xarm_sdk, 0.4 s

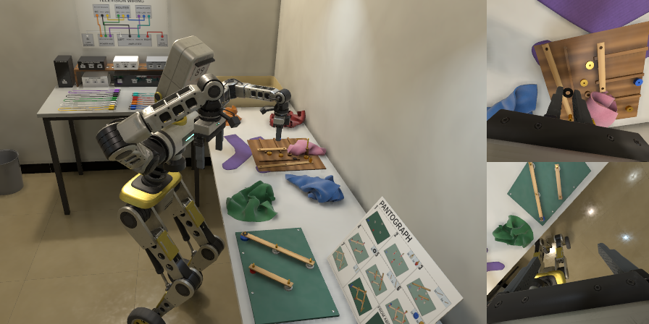R 330 -268 422, 0 0 -100, 0 -100 0, 110. L 327 472 145, 0 1 -100, -14 99 1, 19. Base. Camera 783 -1176 999, -31 80 -51, 92 38 5
right.set_servo_cartesian([330.2, -268.3, 421.7, 180.0, 0.0, 0.0])
right.set_gripper_position(850)
left.set_servo_cartesian([326.6, 472.3, 144.9, 179.7, 0.0, -172.0])
left.set_gripper_position(149)
base.move(0.0, 0.0, 0.0)

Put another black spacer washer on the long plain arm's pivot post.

right.set_servo_cartesian([330.2, -268.4, 421.7, 180.0, 0.0, 0.0])
left.set_servo_cartesian([382.7, 392.7, 144.0, 179.5, -0.1, -183.0])
left.set_gripper_position(106)
